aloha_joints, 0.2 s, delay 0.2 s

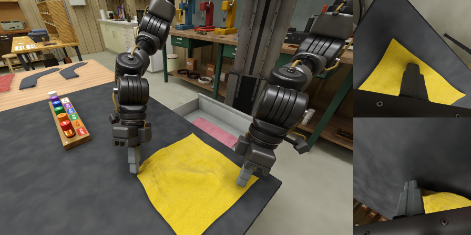R joints 28 9 -34 58 -29 -42 -43, 608 -112 827, 41 27 -87, -87 -18 -46, 0. L joints 3 -8 -12 85 18 -71 -83, 477 139 818, 27 -8 -96, 94 25 25, 0. Torso joints 945. Base. Camera 768 151 1189, -66 -48 -57, -57 82 -2
[0.045, -0.140, -0.203, 1.479, 0.321, -1.245, -1.456, 0.00, 0.487, 0.156, -0.596, 1.019, -0.515, -0.739, -0.756, 0.00, 0.945, 0.000, 0.000, 0.000]

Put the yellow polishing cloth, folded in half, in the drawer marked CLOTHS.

[0.120, -0.084, -0.269, 1.522, 0.276, -1.424, -1.526, 0.45, 0.356, 0.113, -0.436, 1.320, -0.676, -1.139, -0.513, 0.46, 0.945, 0.000, 0.000, 0.001]
